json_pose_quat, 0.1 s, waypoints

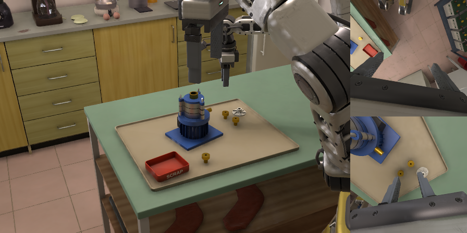R 475 -464 172, 0 0 -100, 39 -92 0, 40. L 321 244 530, 0 0 -100, 0 100 0, 110. Base. Camera 110 899 804, 34 -81 -49, -93 -37 -3
{"right": {"position": [0.475, -0.464, 0.172], "rotation": [0.001, -0.980, -0.198, 0.000], "gripper": 0.040}, "left": {"position": [0.321, 0.244, 0.530], "rotation": [0.000, 0.000, -1.000, 0.000], "gripper": 0.110}, "base": [0.000, 0.000, 0.000]}

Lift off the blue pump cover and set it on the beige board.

{"right": {"position": [0.484, -0.448, 0.199], "rotation": [0.001, -0.993, -0.121, 0.000], "gripper": 0.043}, "left": {"position": [0.321, 0.245, 0.530]}}
